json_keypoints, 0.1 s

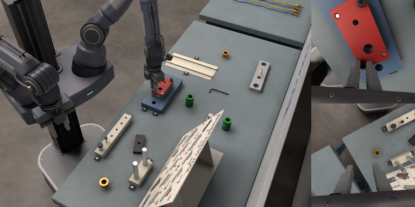R 459 -197 349, 0 0 -100, 2 100 0, 35. L 308 332 85, 0 0 -100, 98 -18 0, 10. Base. Camera 1139 -385 1165, -51 44 -74, 66 75 0
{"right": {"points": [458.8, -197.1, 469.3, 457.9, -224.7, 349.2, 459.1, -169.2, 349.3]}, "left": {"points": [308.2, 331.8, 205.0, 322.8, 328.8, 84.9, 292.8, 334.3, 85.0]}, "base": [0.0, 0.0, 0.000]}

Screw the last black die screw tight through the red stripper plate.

{"right": {"points": [459.1, -197.2, 469.1, 458.1, -224.7, 349.1, 459.3, -169.3, 349.2]}, "left": {"points": [308.7, 332.6, 203.6, 324.8, 319.4, 83.6, 291.4, 345.7, 83.7]}, "base": [0.1, -0.1, 0.000]}
